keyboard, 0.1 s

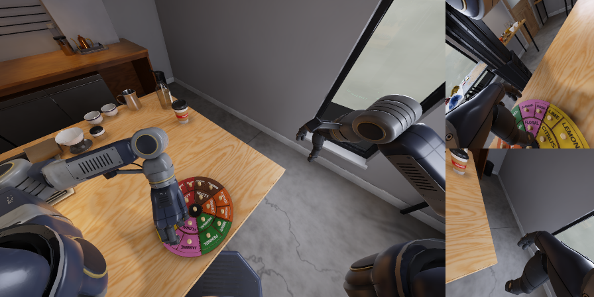R 281 378 330, 0 100 0, 1 0 100, 77, tips 15 0 124, 24 93 126, 7 93 126, -10 40 66, -21 39 59. L -144 454 118, 0 100 0, -29 0 96, 78, tips 15 0 124, 24 -93 125, 7 -93 125, -10 -40 66, -21 -39 59. Base. Camera 1530, 0 76 65, 100 0 0

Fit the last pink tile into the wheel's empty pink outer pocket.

L> d9 r17 w22 q5 x1
